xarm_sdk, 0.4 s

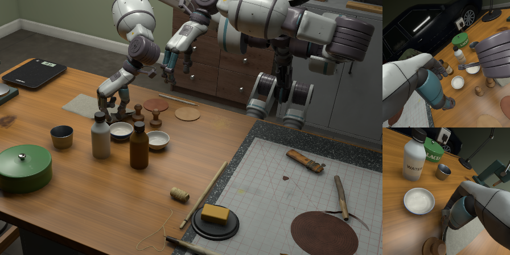R 709 -414 945, -1 0 -100, 70 -71 -1, 5, tips 21 40 153, 24 76 155, 8 55 88. L 660 -200 1141, 1 0 -100, -98 18 -1, 72, tips 21 -12 153, 30 -104 155, 6 -104 155. Camera 1947 360 1840, -78 -31 -54, -40 91 6
right.set_servo_cartesian([709.1, -414.4, 945.0, -179.6, 0.0, 44.7])
right.set_gripper_position(33)
right.move_thumb(21.4, 40.5, 152.9)
right.move_index(23.6, 75.8, 155.2)
right.move_middle(8.5, 55.2, 88.2)
left.set_servo_cartesian([659.9, -200.4, 1141.2, -179.6, 0.2, -100.6])
left.set_gripper_position(515)
left.move_thumb(21.1, -11.7, 153.1)
left.move_index(30.1, -104.3, 154.8)
left.move_middle(6.1, -104.2, 154.6)

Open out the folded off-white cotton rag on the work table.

right.set_servo_cartesian([707.7, -411.6, 945.0, -179.6, 0.0, 44.7])
right.set_gripper_position(64)
right.move_thumb(21.4, 36.8, 153.4)
right.move_index(23.4, 78.5, 155.0)
right.move_middle(8.5, 54.4, 92.6)
left.set_servo_cartesian([659.9, -200.3, 1141.2, -179.6, 0.2, -100.6])
left.set_gripper_position(516)
left.move_thumb(21.1, -11.8, 153.1)
left.move_index(30.1, -105.2, 154.8)
left.move_middle(6.1, -104.3, 154.6)
